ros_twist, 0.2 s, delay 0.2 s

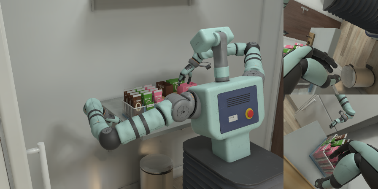R 447 -73 194, 26 1 -96, -3 100 1, 37, tips 13 5 104, 13 73 106, 5 37 62. L 433 376 21, 32 -16 -93, 23 97 -8, 13, tips 12 -27 104, 21 -53 105, 5 -52 105. Base. Camera -855 918 701, 83 -45 -33, -49 -87 -2

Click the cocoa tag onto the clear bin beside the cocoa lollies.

right_twist: {linear: {x: -0.017, y: -0.184, z: -0.131}, angular: {x: -0.02, y: 0.00, z: 0.03}}
right_gripper: {position: 0.037}
right_thumb: {thumb_x: 0.000, thumb_y: 0.000, thumb_z: 0.000}
right_index: {index_x: 0.000, index_y: 0.000, index_z: 0.000}
right_middle: {middle_x: 0.000, middle_y: 0.000, middle_z: 0.000}
left_twist: {linear: {x: 0.000, y: 0.000, z: 0.000}, angular: {x: 0.00, y: 0.00, z: 0.00}}
left_gripper: {position: 0.014}
left_thumb: {thumb_x: 0.000, thumb_y: 0.000, thumb_z: 0.000}
left_index: {index_x: 0.000, index_y: 0.000, index_z: 0.000}
left_middle: {middle_x: 0.000, middle_y: 0.000, middle_z: 0.000}
cmd_vel: {linear: {x: 0.000, y: 0.000}, angular: {z: 0.00}}
